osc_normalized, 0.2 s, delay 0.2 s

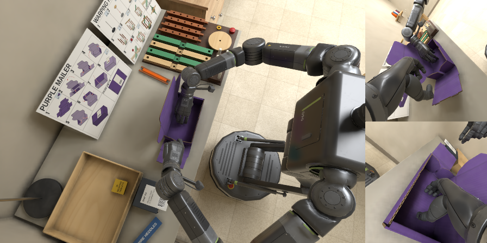R 489 -33 17, 1 1 -100, -3 100 1, 62, tips 15 8 125, 21 84 126, 4 85 125, -13 86 121, -26 81 111. L 478 186 152, 25 -13 -96, -3 99 -14, 23, tips 17 -22 112, 16 -75 116, 6 -44 82, -10 -39 70, -21 -38 61. Base. Camera 400 316 999, 9 -30 -95, -95 -30 0

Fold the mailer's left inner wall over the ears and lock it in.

[0.000, 0.000, 0.000, 0.000, 0.000, 0.000, -0.06, 0.000, 0.000, 0.000, -0.001, -0.018, -0.002, 0.003, 0.004, -0.006, 0.000, 0.000, 0.000, 0.004, -0.012, 0.002, 0.001, 0.003, -0.001, 0.000, 0.000, 0.000, -1.00, -0.012, 0.022, -0.004, 0.011, -0.018, -0.004, 0.001, -0.078, 0.004, 0.009, -0.142, 0.017, -0.019, -0.221, 0.011, 0.000, 0.000, 0.000]
